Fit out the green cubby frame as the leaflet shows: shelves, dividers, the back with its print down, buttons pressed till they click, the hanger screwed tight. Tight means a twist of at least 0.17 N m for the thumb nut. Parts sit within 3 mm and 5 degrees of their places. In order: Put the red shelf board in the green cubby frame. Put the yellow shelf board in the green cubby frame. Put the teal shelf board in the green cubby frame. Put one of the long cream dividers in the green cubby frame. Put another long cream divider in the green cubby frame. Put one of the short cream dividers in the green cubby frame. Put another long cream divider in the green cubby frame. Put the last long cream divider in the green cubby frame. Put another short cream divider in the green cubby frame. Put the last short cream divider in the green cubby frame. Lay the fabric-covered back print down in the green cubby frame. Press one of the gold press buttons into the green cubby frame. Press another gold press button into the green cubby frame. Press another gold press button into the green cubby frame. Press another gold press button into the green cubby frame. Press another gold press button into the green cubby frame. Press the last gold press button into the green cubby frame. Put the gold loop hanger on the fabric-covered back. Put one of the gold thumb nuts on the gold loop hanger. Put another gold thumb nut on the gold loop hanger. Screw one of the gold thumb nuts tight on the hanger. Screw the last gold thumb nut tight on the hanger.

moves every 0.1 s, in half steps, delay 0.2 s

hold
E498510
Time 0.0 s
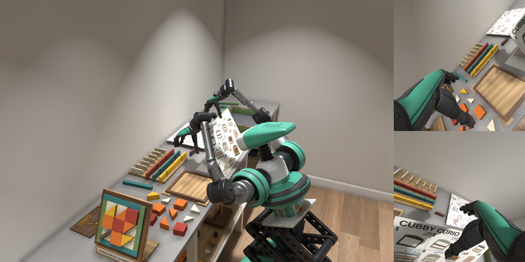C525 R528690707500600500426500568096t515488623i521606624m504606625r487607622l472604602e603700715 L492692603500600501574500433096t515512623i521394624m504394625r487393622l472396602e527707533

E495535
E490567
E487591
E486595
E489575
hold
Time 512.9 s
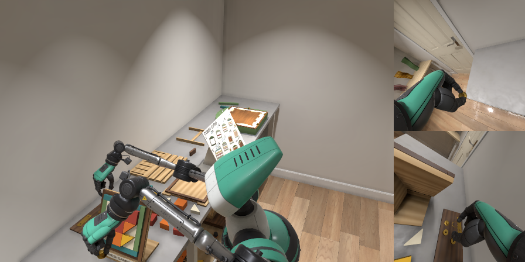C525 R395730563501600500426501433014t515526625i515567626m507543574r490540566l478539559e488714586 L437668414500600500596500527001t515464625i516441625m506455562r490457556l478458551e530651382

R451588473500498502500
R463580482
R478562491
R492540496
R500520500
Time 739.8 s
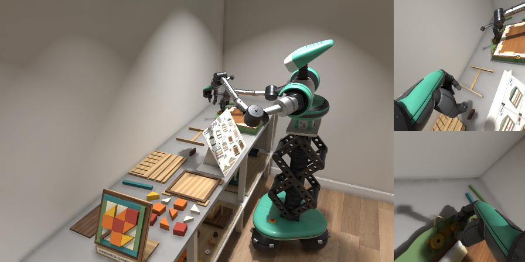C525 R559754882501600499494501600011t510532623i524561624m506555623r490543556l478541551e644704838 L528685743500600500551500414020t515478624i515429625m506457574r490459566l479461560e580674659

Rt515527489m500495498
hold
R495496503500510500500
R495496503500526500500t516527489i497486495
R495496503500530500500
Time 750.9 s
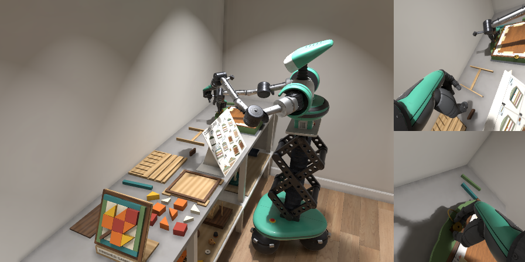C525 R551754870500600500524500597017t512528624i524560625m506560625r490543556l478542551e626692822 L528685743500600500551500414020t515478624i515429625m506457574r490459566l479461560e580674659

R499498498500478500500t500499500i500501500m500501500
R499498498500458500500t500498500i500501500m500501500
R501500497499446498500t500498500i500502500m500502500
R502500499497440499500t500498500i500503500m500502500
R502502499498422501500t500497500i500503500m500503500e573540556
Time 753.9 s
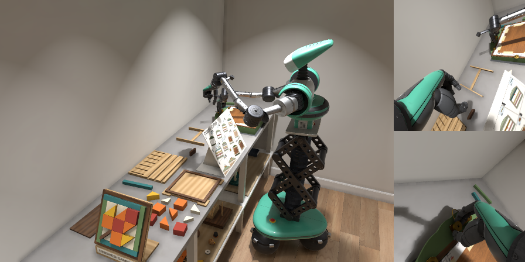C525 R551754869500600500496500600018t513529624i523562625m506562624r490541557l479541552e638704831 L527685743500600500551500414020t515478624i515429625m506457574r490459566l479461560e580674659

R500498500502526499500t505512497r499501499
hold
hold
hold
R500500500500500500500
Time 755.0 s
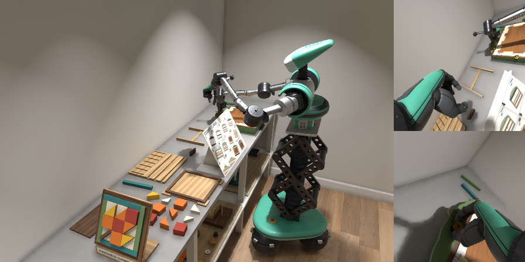C525 R551754869500600501523499597018t513529624i523562625m506562624r490542556l478541551e627693822 L528685743500600500551500414020t515478624i515429625m506457574r490459566l479461560e580674659

R500498500497460499500t500499500i500502500m500502500
R503500501497446499500t500499500i500503500m500502500
R503500501500442500500t500498500m500502500
R502502499500426500500
R502502499500404500500i500501500m500502500r500500501l500500501
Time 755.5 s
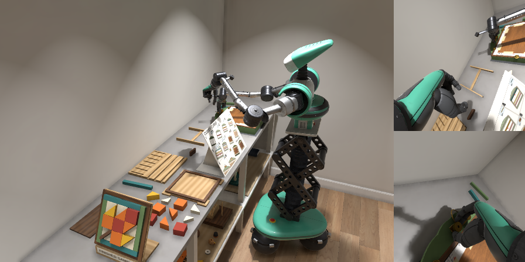C525 R551753870500600500495500600023t513526624i524564625m506564625r490542556l478541551e635701829 L527685743500600500551500414020t515478624i515429625m506457574r490459566l479461560e580674659

R503500501498388501500t501500500i500502500r500499502e585522564
R503500501498382501500m500502500r500498506l501498505
R501498502498384501500t501500500r500500504l500499503
R498498501499388503500t501500500i500501501r500500503l501497504
R499498503497392504500m500501501r500500502l501499503e501468526
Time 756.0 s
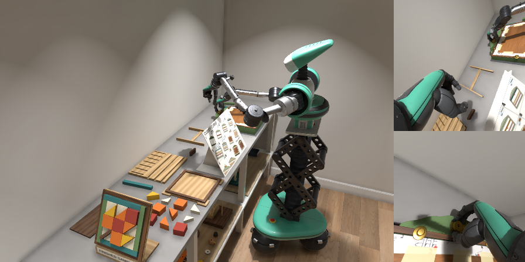C525 R551754869501600501420501560026t514525624i524567625m506567625r490541561l479540555e653709842 L528685743500600500551500414020t515478624i515429625m506457574r490459566l479461560e580674659

R499498503497398504500r500500502
R498496505497410504500t501503500i500497500m500498500r500499504l500501503
R498496501497444504500t500505500i500494500m500495500
R497496499498478501500m500495500l500500501
Rt501500500i500499500m500499500
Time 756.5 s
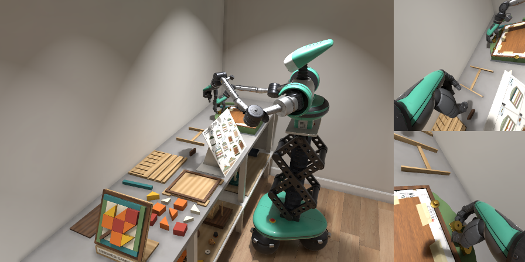C525 R551754870500600500403500478024t515527624i524566626m506567625r490540565l479539559e652702847 L528685743500600500551500414020t515478624i515429625m506457574r490459566l479461560e580674659

R500500500500508500500t501504499i500498499m500500499r500500499
R503500501500542500500t501509497i499496498m500498498r500500497l501500497
R503500501500578500500t501511497i499495498m500496498
R502500499500596500500r500500497e538534502
R501500497500602500500i499493498r500500497l501500497
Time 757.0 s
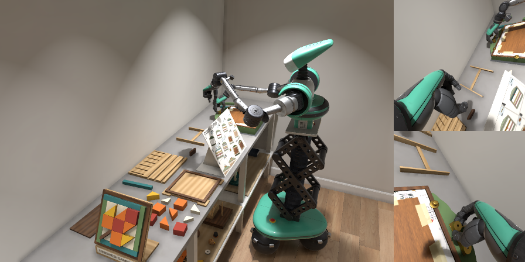C525 R551754870500600500400500492018t514530624i524563625m506563624r490540564l479539558e652701847 L527685743500600500551500414020t515478624i515429625m506457574r490459566l479461560e580674659

R499500498500606500500
R499500498502612499500r500500497l500500498
R499498498501616497500t503509498r500501497l500500498
R497498499501620497500
R497498499501610497500t504509498r500501498l500501498
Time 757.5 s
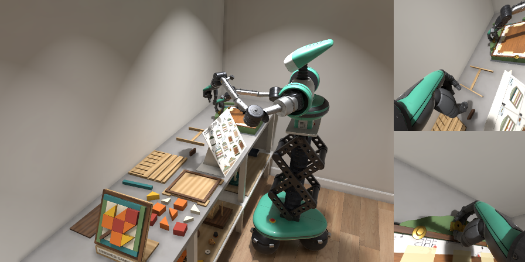C525 R551754870500600500433500574016t513531624i524563625m507562624r490540560l479539554e654708843 L528685743500600500551500414020t515478624i515429625m506457574r490459566l479461560e580674659

R499498498502586499500
R498498501502566499500
R498498501501558497500t505511497i499495499r500501499l500501499
R498498501499552498500t504507499i499497500
R500498500499532498500t501502500i500499500m499500500r500500501l500499500
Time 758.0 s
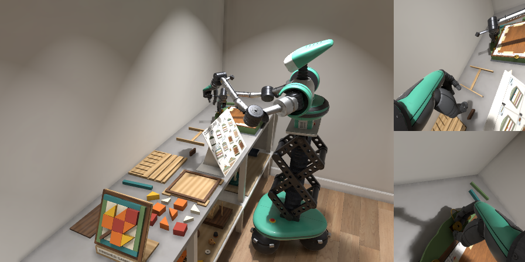C525 R551754869499600500505500600017t513529624i524561625m506561624r490541558l478540552e636702829 L528685743500600500551500414020t515478624i515429625m506457574r490459566l479461560e580674659

R500498500500506500500t501500500i500501500m500501500r500499501l500499501
R500498500500476500500t501499500i500502500m500502500
R503500501499456498500t501498500i500503500m501502500
R503500501499446498500m500502500e558552548
R502502499500444500500m500501500
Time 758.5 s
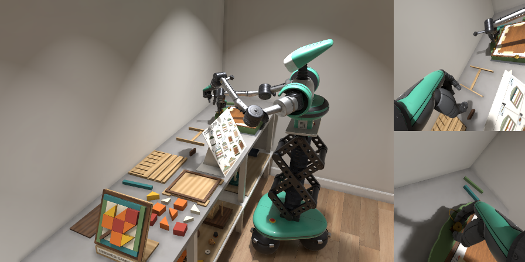C525 R550753869499600500513500599021t513527624i523563625m506563624r490540558l478540552e630696824 L527685743500600500551500414020t515478624i515429625m506457574r490459566l479461560e580674659

R501502497500426500500
R502502499499402498500t500500499
R503500501498386501500t501500500i500501500m500501501r500500502l501500502e583518565
R503500501498382501500i500502500m500502501
R503500501498384501500m500503501r500501504l501499505
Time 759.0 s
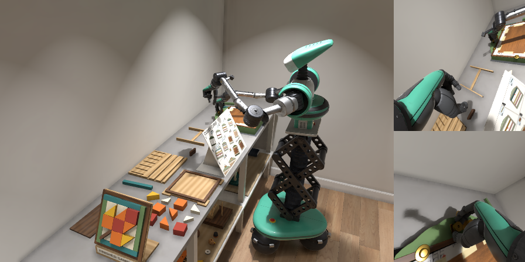C525 R551754869501600501449500586023t513526624i524565625m506565624r490540558l478540553e646708837 L527685743500600500551500414020t515478624i515429625m506457574r490459566l479461560e580674659

R500498500498388501500t501500500r500500504
R499498503497392504500l500500504e500470524
R497498504497398504500r500500502l500500502
R498496505497412504500t501504500i500496500m500497500r500500503l500500502
R498496501497446504500i500495500m500496500
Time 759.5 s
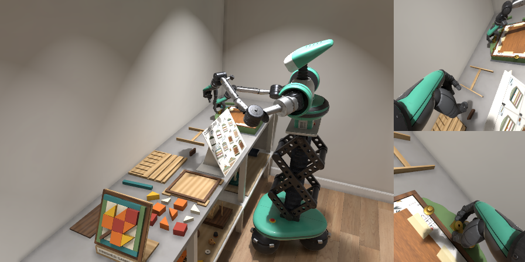C525 R551754869501600501400501505026t514526624i524567625m506568625r490540564l479539558e656705847 L528685743500600500551500414020t515478624i515429625m506457574r490459566l479461560e580674659

Rt500504500m500496500
R500498500500498500500t500502500i500499500m500501500
R500498500499512498500t501506498i500498499m500499499r500500498l500500498
R500500500499546498500t501510497i499496498m500497498r500500497l501500497
R502502499500580500500m500497499
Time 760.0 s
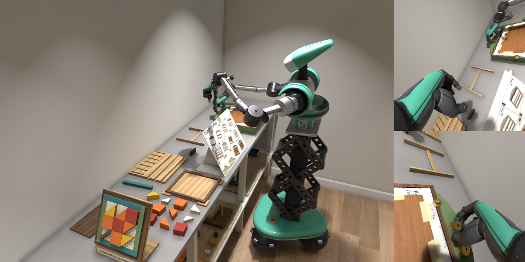C525 R551754870500600500403500474021t515529625i524564626m506565625r490540566l479539560e650700846 L528685743500600500551500414020t515478624i515429625m506457574r490459566l479461560e580674659

R501500497500598500500t501510498i499494499m500497500r500500497l501501497e538534502
R501500497500602500500i499494499r499500497
R499500498500606500500t502509498m500496499l500500498
R497500499502612499500t503510497i499493498r500500497l500500498
R498500501501618497500
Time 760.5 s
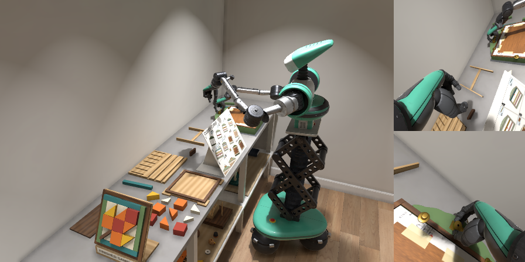C525 R551754870500600500410500544017t514531624i524563625m506563625r490540561l479540555e657706847 L528685743500600500551500414020t515478624i515429625m506457574r490459566l479461560e580674659

R498500501501620497500r500501497l500501498
R500498500501608497500
R500498500502584499500
R498498501501566497500t504512497i499496499r500501498l500501498
R498498501501558497500
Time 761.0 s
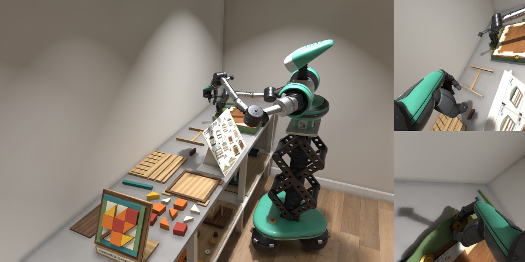C525 R551754869500600500485500599017t513530624i524562625m506562624r490541558l479540553e642706834 L527685743500600500551500414020t515478624i515429625m506457574r490459566l479461560e580674659

R500498500501548497500
R500498500500528500500t506513497r499502499
hold
hold
R501498502499500498500
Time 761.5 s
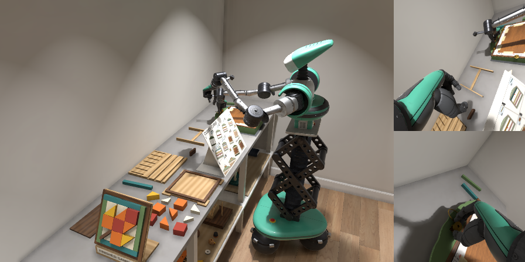C525 R551754869500600500523500597017t513530624i524562625m506562624r490543556l478541551e628693823 L527685743500600500551500414020t515478624i515429625m506457574r490459566l479461560e580674659

hold
hold
R500500500500500500500
hold
hold
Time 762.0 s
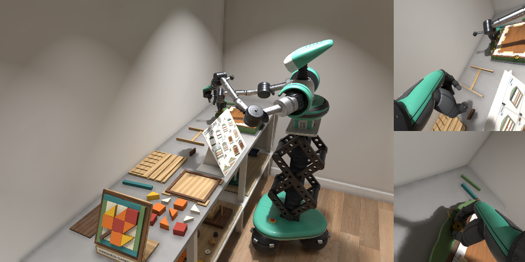C525 R551754869500600500523500597017t514530624i524562625m506562624r490543556l478541551e627693822 L528685743500600500551500414020t515478624i515429625m506457574r490459566l479461560e580674659

Rt506512497
hold
Rt503505499i499498499m500499499
R499498503t499500500i500501500m500501500
R499498503499486498500t499499500
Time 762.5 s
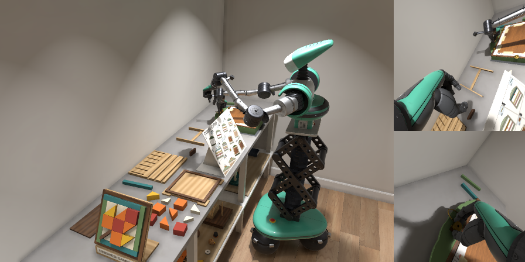C525 R551754869500600501523499597017t514530624i524562625m506562624r490543556l478541551e627693823 L528685743500600500551500414020t515478624i515429625m506457574r490459566l479461560e580674659

R498500501499466498500t500499500i500502500m500502500
R502502499497450499500t501499500i500503500m500502500
R504500498498446501500t500498500i500503500m500503500
R504500500500436500500m500502500
R502502499500412500500t500498499
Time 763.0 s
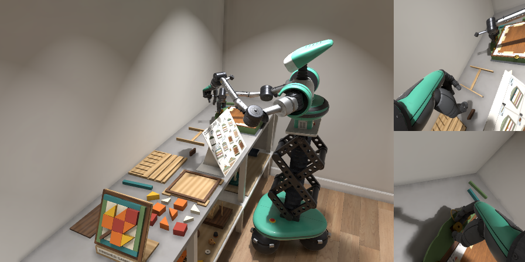C525 R550753870500600500499500600023t514527625i524565625m506565624r490543556l478541551e634700828 L527685743500600500551500414020t515478624i515429625m506457574r490459566l479461560e580674659

R502502499497392499500t500500499i500502500m500501500r500498504l500499503
R503500501498382501500t501500500m500501501e578510563
R501500502498382501500r500498507l501498506
R501498502499386503500r500500504
R498498501497390504500m500501500r500500504l500500503
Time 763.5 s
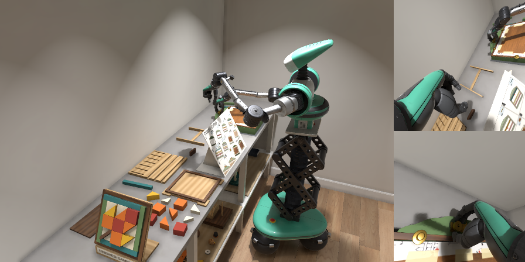C525 R551754870501600501425500566027t514525624i524568625m506567625r490541559l478540554e652709841 L528685743500600500551500414020t515478624i515429625m506457574r490459566l479461560e580674659

R498498501497396504500l500500502e485466516
R497498504498400501500t500501500m500499500r500499503l501500502
R497496504499428503500t500505500i500496500m500495500
R497496499497466504500
Rt500505500i500496500m500496500
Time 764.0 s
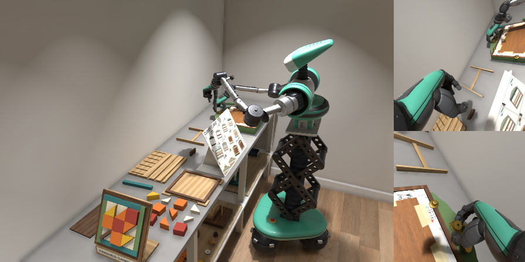C525 R551754870501600501402501481026t515526624i524568625m506567625r490540565l479539559e653702847 L528685743500600500551500414020t515478624i515429625m506457574r490459566l479461560e580674659

Rt500502500i499500500m500499500
R500500500499528498500t501506498i499498499m500498499r500500498l500500499
R500500500499566498500t501504498i500499499m500499499r500500497l500500497
R501500497500592500500t501506498i500497499m500497499e545538507
R501500497500600500500t501507499i500496500r500500497l501500497
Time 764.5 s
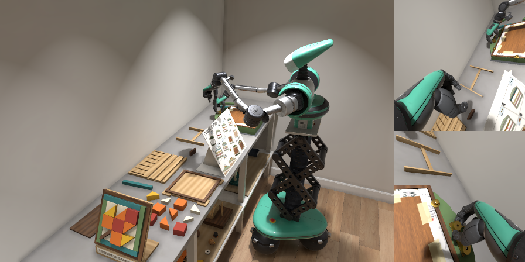C525 R551754870501600500401501486018t514530624i523564625m506562625r490540565l479539559e651701846 L527685743500600500551500414020t515478624i515429625m506457574r490459566l479461560e580674659

R501500497500604500500m500497499r500500497
R498498496502610499500t502508498i499496499m500496498l501501498
R498500496502614499500t503510497i499495498r500501497l500501498
R499500498502618499500t503511497m499495498l500500498
R497498499502616499500t504511497r500501497l500500498
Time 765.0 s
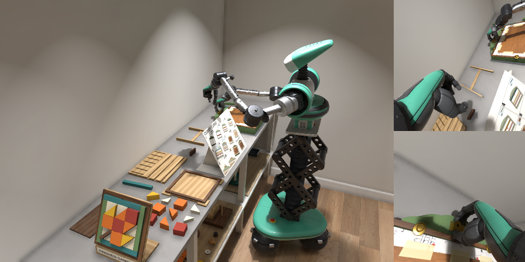C525 R551754870500600500427500569017t513530624i524563625m507562625r490540561l479540554e655708844 L528685743500600500551500414020t515478624i515429625m506457574r490459566l479461560e580674659

R497496499501596497500l500501498
R497496499501574497500m500497499r500501498
R496498502501562497500
R496496502502556499500t504509498i500497499
R498496501502538499500t502504499i500499500m500499500
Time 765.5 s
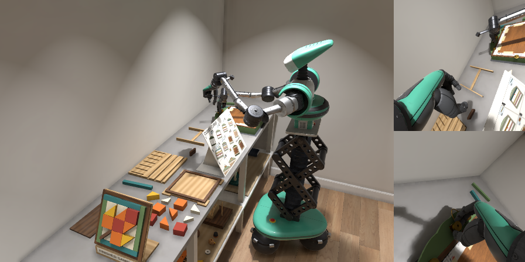C525 R551754869500600499502501600016t513530624i523562625m506561624r490542557l478541552e637703830 L528685743500600500551500414020t515478624i515429625m506457574r490459566l479461560e580674659

R498496501502514499500t501500500i500501500m500501500r500500501
R498498501499484498500t501499500i500502500m500501500
R500498500499460498500t501499500i500503500m500502500
R503500501500448500500t501498500i500503501m500502500
R504500498500444500500i500501500e562546548
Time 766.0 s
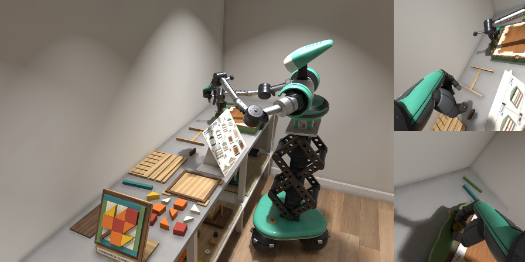C525 R551754869500600500515500599020t512527624i524563624m506562625r490542557l478541551e629695824 L527685743500600500551500414020t515478624i515429625m506457574r490459566l479461560e580674659

R502502499500430500500
R500502500500406500500t501500500m500502500r500499501l500499501
R503502501498388501500i500502500m500503500r500500503
R503500501498380501500t502500500i500502501r500500504l500499505
R501498502498382501500i500502501r500499503
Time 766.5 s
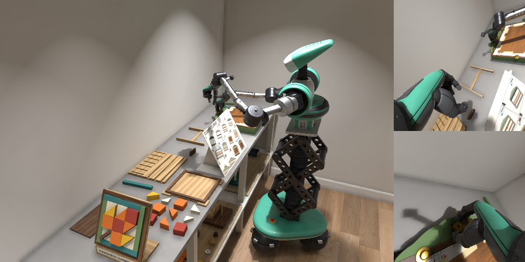C525 R551754869501600501452500588024t513526624i524565625m506565625r490541558l478540552e645707836 L527685743500600500551500414020t515478624i515429625m506457574r490459566l479461560e580674659

R498498501499388503500m500501500r500500502e529478537
R499498503497394504500r500500502l500500502
R500498504496398502500r500500502
R497496504497406504500t500502500i500497500m500498500r500499504l501499503
R496496500499438503500t500504500i500494500m500496500
